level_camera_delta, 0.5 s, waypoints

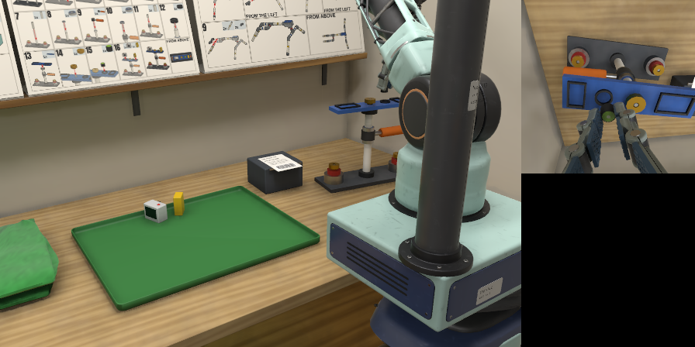R 332 286 1396, -17 97 18, -73 0 -69, 18. Base. Camera 568, -1 36 93, 100 2 0

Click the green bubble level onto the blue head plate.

R503520500497500499491 B500500500
